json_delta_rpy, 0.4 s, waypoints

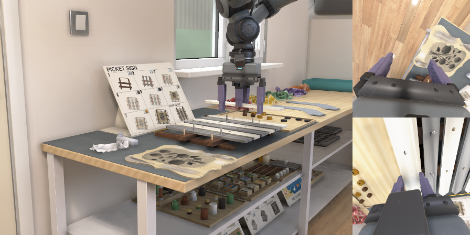R 318 -272 110, 0 0 -100, 42 91 0, 42. L 278 305 182, 0 0 -100, 98 -18 0, 94. Base. Camera 195 1368 354, 24 -95 -19, -97 -24 0

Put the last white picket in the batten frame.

{"right": {"position": {"x": 54.3, "y": 134.9, "z": 13.2}, "rotation": {"roll": -0.1, "pitch": 0.1, "yaw": -0.5}, "grip": 0.32}, "left": {"position": {"x": 0.1, "y": 0.2, "z": 0.1}}, "base": {"forward": 0.0, "left": 0.1, "turn_left": 0.0}}
